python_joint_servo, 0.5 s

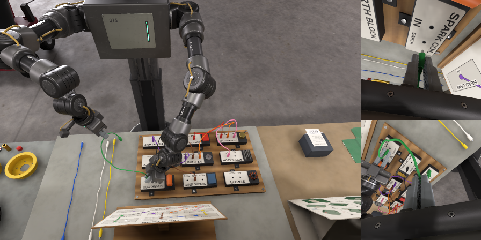R joints 105 17 -105 85 -69 24 20, 567 -95 320, -8 23 -97, -64 -76 -13, 3. L joints 81 8 -127 51 -23 29 69, 656 53 92, 5 -52 -85, 99 10 0, 10. Torso joints 905. Base. Camera 1059 180 1032, -61 3 -79, 5 100 0
right.servo_j([1.824, 0.303, -1.838, 1.476, -1.202, 0.417, 0.342])
right.gripper.move(0.003)
left.servo_j([1.410, 0.132, -2.220, 0.896, -0.402, 0.512, 1.211])
left.gripper.move(0.010)
torso.move(0.905)
base.move(0.000, 0.000, 0.000)

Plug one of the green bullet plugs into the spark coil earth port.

right.servo_j([1.716, 0.207, -1.774, 1.116, -1.231, 0.502, 0.703])
right.gripper.move(0.000)
left.servo_j([1.412, 0.136, -2.218, 0.907, -0.403, 0.502, 1.214])
left.gripper.move(0.000)
